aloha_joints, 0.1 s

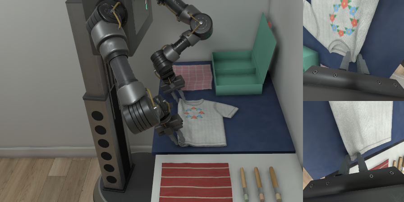R joints 47 48 -122 122 9 -67 3, 317 -244 31, 42 7 -91, 89 15 42, 22. L joints 63 -20 -141 110 -83 -48 158, 268 57 33, 36 6 -93, -92 -16 -36, 22. Torso joints 871. Base. Camera 579 -1413 1093, -25 78 -57, 97 24 -9
[1.104, -0.349, -2.456, 1.920, -1.456, -0.842, 2.753, 0.20, 0.820, 0.836, -2.122, 2.136, 0.157, -1.168, 0.059, 0.20, 0.871, 0.000, 0.000, 0.000]

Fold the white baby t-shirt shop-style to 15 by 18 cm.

[1.156, -0.383, -2.463, 1.975, -1.453, -0.795, 2.811, 0.29, 0.842, 0.853, -2.101, 2.184, 0.079, -1.196, 0.113, 0.28, 0.871, 0.000, 0.000, -0.001]
